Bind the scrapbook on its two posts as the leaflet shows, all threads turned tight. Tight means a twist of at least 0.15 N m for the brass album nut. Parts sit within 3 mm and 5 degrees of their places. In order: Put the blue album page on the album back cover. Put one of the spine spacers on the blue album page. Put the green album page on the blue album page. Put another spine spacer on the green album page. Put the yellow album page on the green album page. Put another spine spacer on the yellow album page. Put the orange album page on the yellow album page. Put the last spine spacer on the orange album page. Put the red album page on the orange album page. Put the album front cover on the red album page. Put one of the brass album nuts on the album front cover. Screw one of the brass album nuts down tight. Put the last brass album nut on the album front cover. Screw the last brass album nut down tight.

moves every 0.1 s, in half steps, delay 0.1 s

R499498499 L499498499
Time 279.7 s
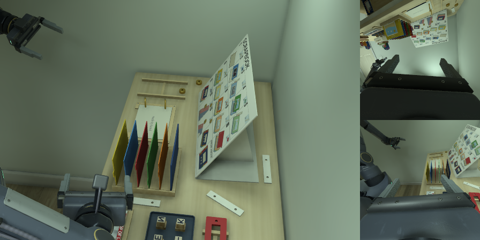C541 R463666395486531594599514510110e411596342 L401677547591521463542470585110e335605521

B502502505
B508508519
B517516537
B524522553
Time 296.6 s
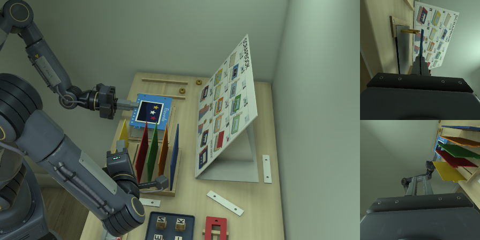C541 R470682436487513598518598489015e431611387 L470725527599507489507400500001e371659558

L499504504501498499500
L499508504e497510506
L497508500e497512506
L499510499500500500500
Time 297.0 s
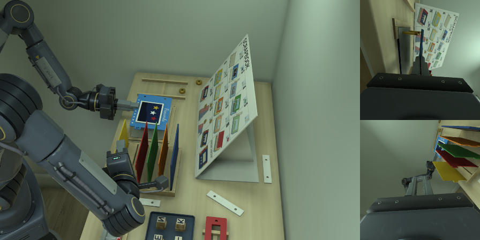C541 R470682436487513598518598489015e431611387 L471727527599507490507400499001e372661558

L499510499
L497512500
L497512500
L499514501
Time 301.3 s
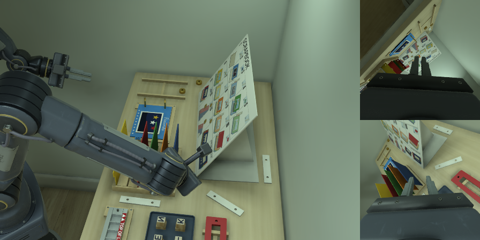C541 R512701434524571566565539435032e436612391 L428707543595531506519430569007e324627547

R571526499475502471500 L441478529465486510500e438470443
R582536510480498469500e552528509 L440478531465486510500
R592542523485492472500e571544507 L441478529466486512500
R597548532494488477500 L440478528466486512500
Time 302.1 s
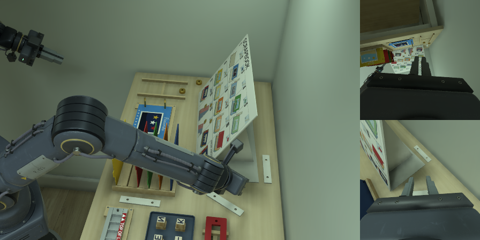C541 R548718443544569558579501439032e461631395 L403698555587550505509474596007e312611518

R583548555515478490500 L445482522468488510500
R576542554514480491500 L461486515476492507500
R569534555511482491500 L472490512485494504500
R549518550 L485494507492496503500
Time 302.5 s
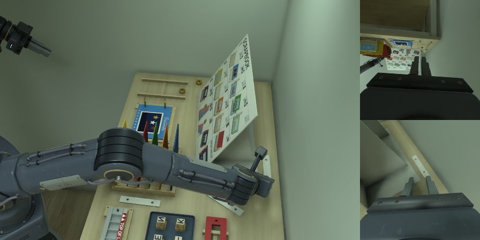C541 R565728454538560570588501452032e476654399 L392694560583556500502496600007e315607511

R528506541
R509496522
R502496507
hold
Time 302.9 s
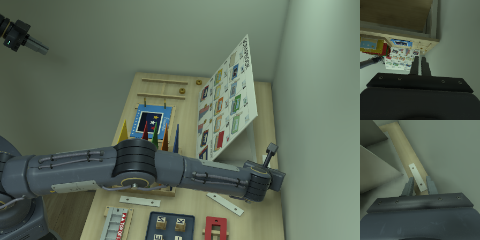C541 R573731463536558573590500456032e481666406 L390694561582558500500500600007e315607510

hold
hold
R497498500
L499500499
hold
hold
L497500500
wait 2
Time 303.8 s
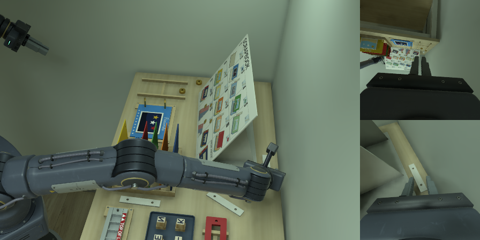C541 R573731463536558573590500456032e481666406 L390694561582558500500500600007e315607510

R500508503
R501518504
R501522504
R500520503
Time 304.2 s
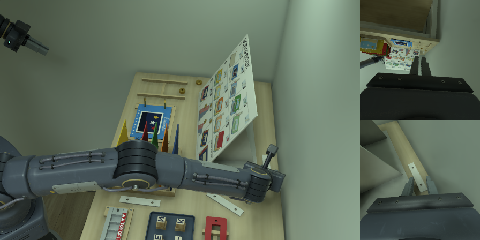C541 R573733463536558573590500456032e481667407 L390694561582558500500500600007e315607510

R500518503
R500518503
hold
R497502500
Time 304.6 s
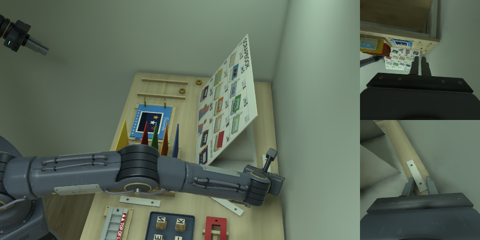C541 R574738464536558573590500456032e482671408 L390694561582558500500500600007e315607510

hold
hold
R499498499500498500496
hold
hold
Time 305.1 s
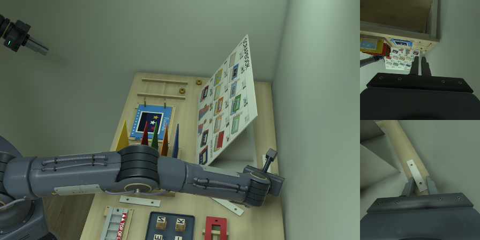C541 R574738464536558573590500456032e482672408 L390694561582558500500500600007e315607510

hold
hold
R497498500500502500496
hold
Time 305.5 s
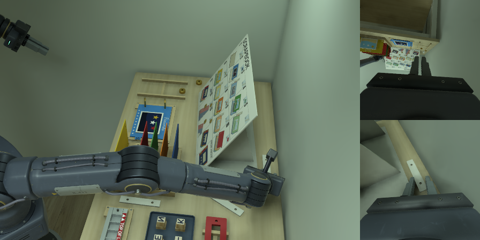C541 R574738464536558574590500456028e482672408 L390694561582558500500500600007e315607510

R497498500500500500496
hold
R499498499501500499496
hold
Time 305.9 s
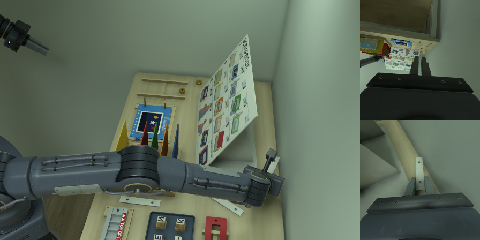C541 R574738464536558573590500456022e482672408 L390694561582558500500500600007e315607510

R499498499500500500500
hold
hold
hold
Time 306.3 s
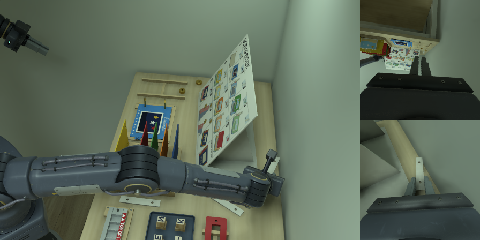C541 R574738464536557574590500456021e482672407 L390694561582558500500500600007e315607510

R496498487
R492498470500502500500
R489498459500508500500
R485496458500512500500
R482496464500516500500
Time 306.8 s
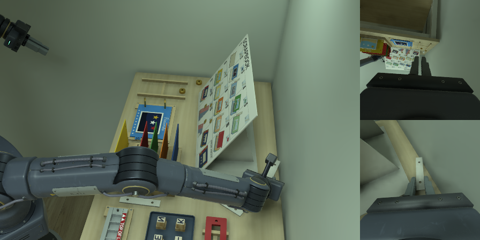C541 R573738459538557573589500454022e481669404 L390694561582558500500500600007e315607510

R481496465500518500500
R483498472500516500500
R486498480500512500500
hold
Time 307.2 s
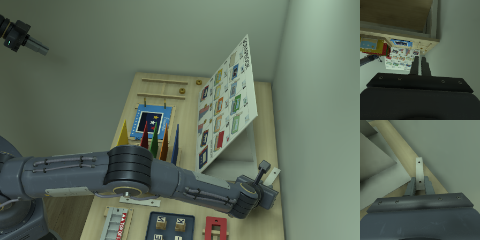C541 R569737452546557568583500444022e478661397 L390694561582558500500500600007e315607510

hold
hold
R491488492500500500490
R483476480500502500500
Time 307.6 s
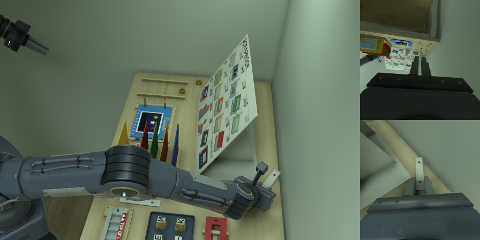C541 R569738451548557566581500441022e478659396 L390694561582558500500500600007e315607510

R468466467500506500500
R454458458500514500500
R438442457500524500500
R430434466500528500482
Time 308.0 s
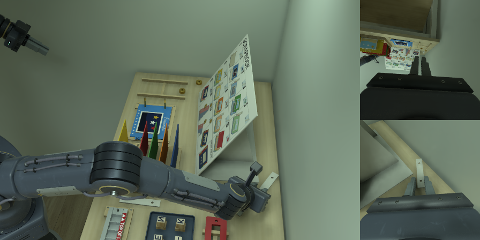C541 R563731444552557564578500437018e473650389 L390694561582558500500500600007e315607510

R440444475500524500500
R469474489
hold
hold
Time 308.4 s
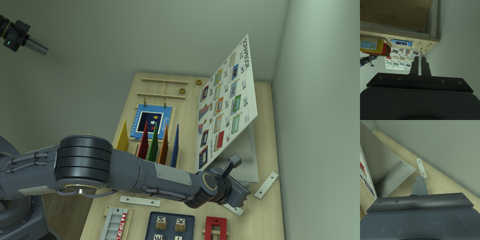C541 R552721439561557555567500426000e462638381 L390694561582557500500500600007e315607511

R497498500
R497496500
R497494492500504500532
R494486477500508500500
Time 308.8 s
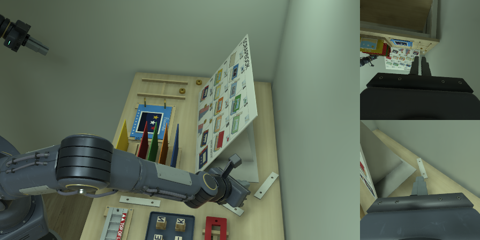C541 R552721439561557555567500426000e462638381 L390694561582558500500500600007e315607511

R501492476
R522508491500494500500
R543530516500482500500
R553544537500472500500
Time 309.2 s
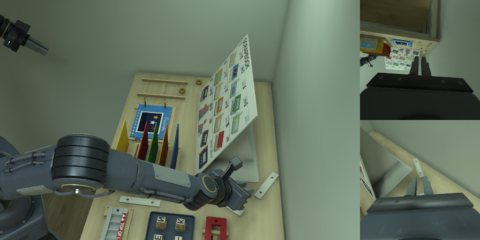C541 R554721436562557554566500425023e462638381 L390694561582558500500500600007e315607511

R550546549500472500500
R545532552500478500500
R535518548500486497500
R525506538
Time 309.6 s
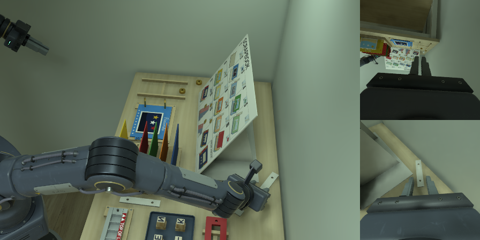C541 R565730445550558564579501438032e473650392 L390694561582558500500500600007e315607510

R513498521
R504494510500500500500
hold
hold
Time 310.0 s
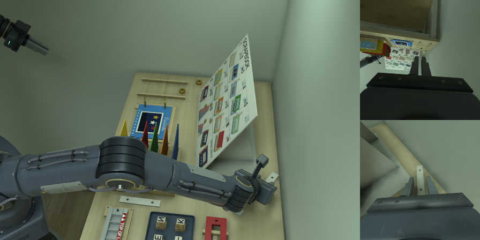C541 R568731451549557566580500440032e476654396 L390694561582558500500500600007e315607510

hold
R499508501
R500518503500502500500
R501524504
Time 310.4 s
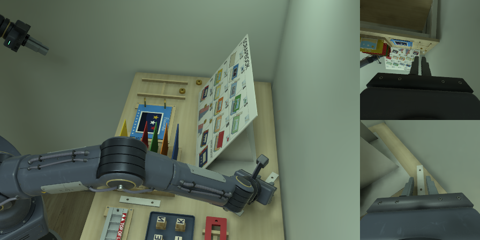C541 R568732451549557566580500440032e476654396 L390694561582558500500500600007e315607510

R501520501
R501520501
R501516501
R499508501
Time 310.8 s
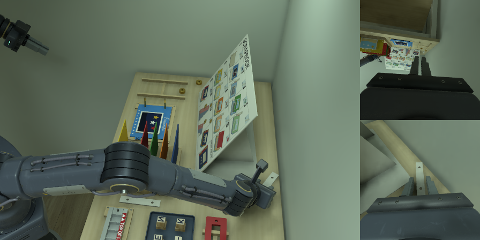C541 R569737452549557565580500440032e478658397 L390694561582558500500500600007e315607510

R497502500
hold
hold
R499498499500500500468
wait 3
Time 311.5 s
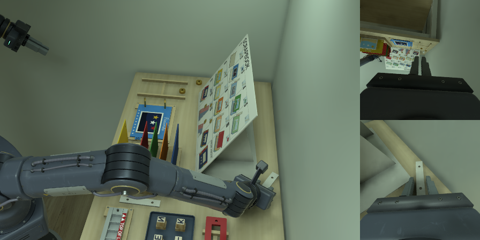C541 R569738452549557565580500440032e478659396 L390694561582558500500500600007e315607510

hold
hold
R496494496
R491484489
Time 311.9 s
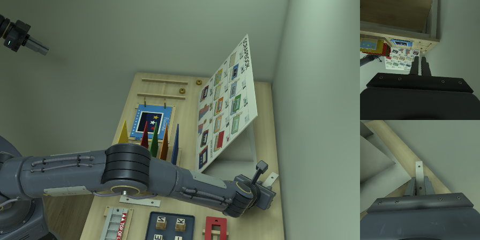C541 R569738452549557565580500440021e478659396 L390694561582558500500500600007e315607510

R480470475500502500500
R461462462500508500500
R444452457500518500500
R431438461500526500500
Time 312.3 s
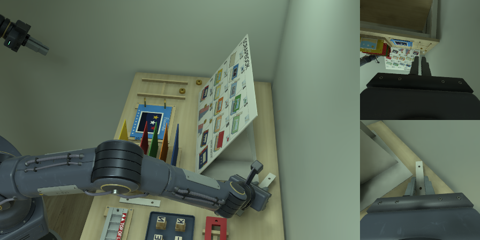C541 R564732446552557563577500436021e474652392 L390694561582558500500500600007e315607510

R430434469500526500500
R444448477500520500500
R460462484501516501500
R464468485501516501500
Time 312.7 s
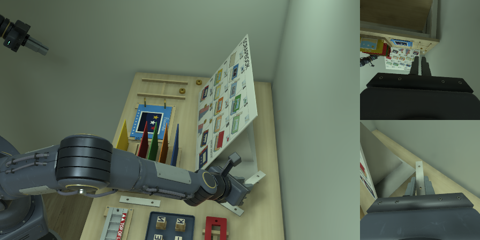C541 R551720440562557553565500424021e462638381 L390694561582558500500500600007e315607511

R460468486500514500500
R457464484500514500500
R459460482500516500500
R463456484501516499500
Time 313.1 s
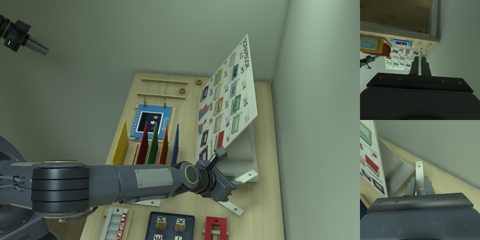C541 R543714436567558546556500417021e454639367 L390694561582558500500500600007e315607511

R456452485501520499500
R439442483501526499500
R426434493500528500500
R428448528500526500500
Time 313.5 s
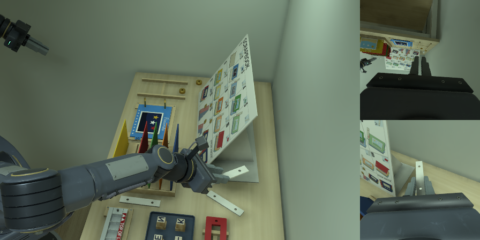C541 R533703432575557534542500409021e445637359 L390694561582558500500500600007e315607511

R437468567499522501500
R448484591499516501500
R454492603499512501500
R455500604501512501500
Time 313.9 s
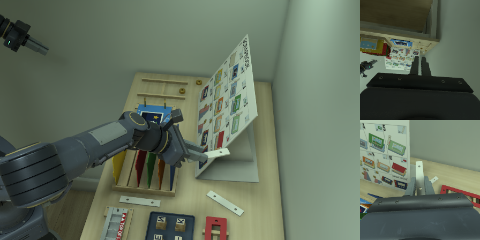C541 R520697447578558523528500404021e445630366 L390694561582558500500500600007e315607511

R455502604501512501500e583532578
R455504601500512500500e581536592
R456508603500512500500e574538608
R456508603500512500500e563536619
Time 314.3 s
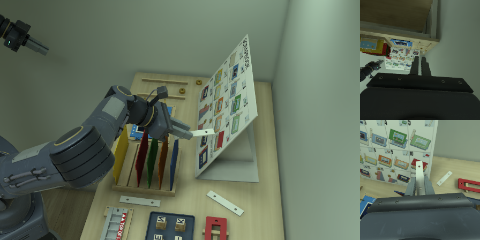C541 R511698468580558516520500402021e461636382 L390694561582558500500500600007e315607511

R455510604500512500500e550536626
R455512601500512500500e537538631
R455516601500510500500e523540631
R455518601500510500500
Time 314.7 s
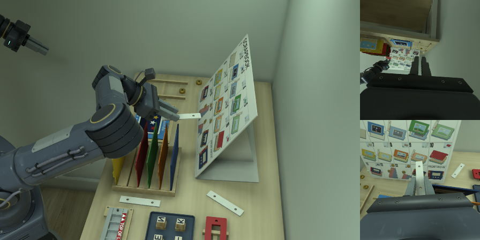C541 R502701490581558509511500401021e472643408 L390694561582558500500500600007e315607511

R458522598499512499500
R456524600501512499500
R458526598501510499500
R458526595501510499500
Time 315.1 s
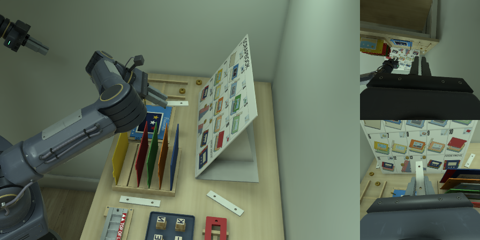C541 R493706511581558502502500400021e471651436 L390694561582558500500500600007e315607510

R459528594501510499500e459550611
R458532595501510499500
R460538590500510500500
R467548574501508499500
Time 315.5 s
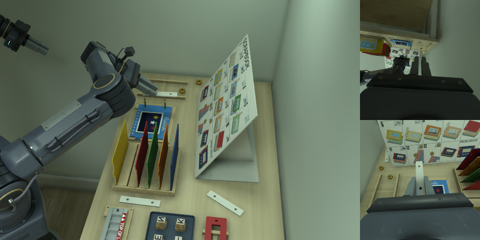C541 R484713532582558495494500400021e462661459 L390694561582558500500500600007e315607510

R477556556501506499500
R488552530
R496538510
R501520499
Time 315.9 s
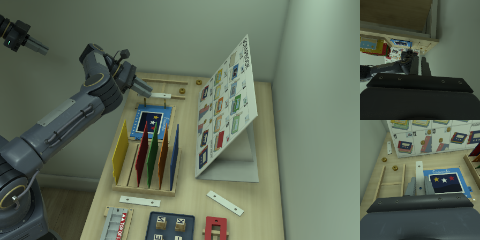C541 R480723542582557492490500401021e452671473 L390694561582558500500500600007e315607510

hold
hold
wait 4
R501496496
hold
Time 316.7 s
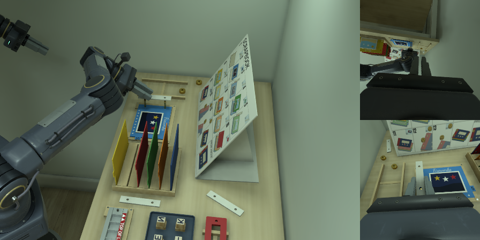C541 R480725542582557492490500400021e453672474 L390694561582557500500500600007e315607511

hold
hold
R499504499
R499508499500502500500
R500510497
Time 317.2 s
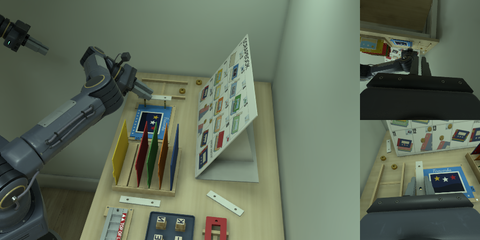C541 R480725542582557492490500400021e453672473 L390694561582557500500500600007e315607511

R499510496
R499510496
R499510499
R500512497
